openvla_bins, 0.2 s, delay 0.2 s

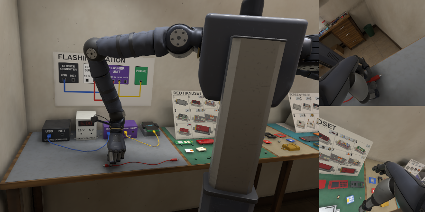R 479 -69 1232, -9 96 27, 18 -25 95, 96, tips 15 -12 123, 21 106 124, 4 106 125, -13 107 122, -28 104 102. L -219 254 984, -22 95 22, -30 -28 91, 13, tips 17 -27 106, 17 -67 108, 7 -43 74, -10 -40 66, -21 -40 60. Base. Camera 1341, 8 -96 -27

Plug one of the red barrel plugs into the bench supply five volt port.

128 128 128 128 128 128 255 128 128 128 128 128 128 128 128 128 128 128 128 128 128 128 128 132 129 128 128 128 36 128 128 128 128 128 128 128 128 128 128 128 128 128 128 128 128 128 128
